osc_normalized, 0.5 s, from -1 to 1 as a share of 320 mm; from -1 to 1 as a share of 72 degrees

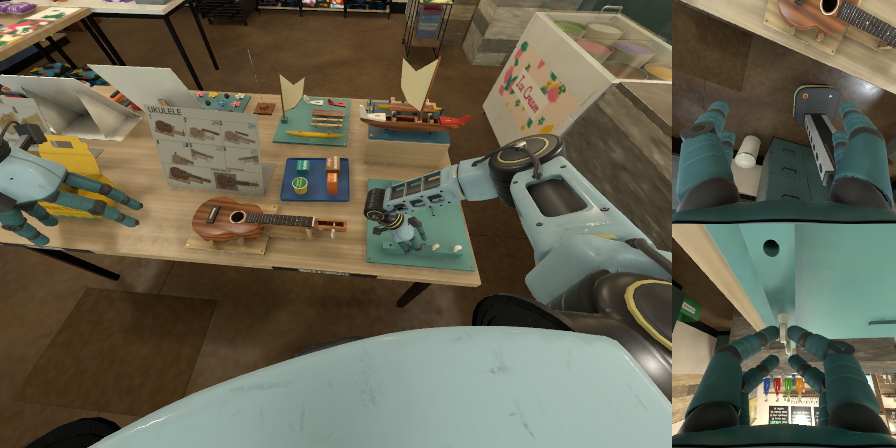R 368 -353 865, -30 -63 -72, 90 -43 0, 6, tips 19 -12 131, 19 11 131, -19 13 131, -19 -13 130. L 423 331 1182, 0 0 -100, 0 -100 0, 112, tips 19 66 131, 19 -66 131, -19 -66 131, -19 66 131. Base. Head -15 58. Camera 120 -17 1498, 51 -14 -85, -26 -97 0

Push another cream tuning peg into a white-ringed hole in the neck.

[-0.001, -0.001, 0.056, 0.000, 0.000, 0.000, 0.88, 0.000, -0.010, 0.000, 0.000, 0.009, -0.002, 0.000, -0.017, 0.001, 0.000, 0.012, 0.000, 0.000, 0.000, 0.000, 0.000, 0.000, 0.000, -1.00, 0.000, 0.000, 0.000, 0.000, 0.000, 0.000, 0.000, 0.000, 0.000, 0.000, 0.000, 0.000, 0.000, 0.000, 0.000, 0.000, 0.000]
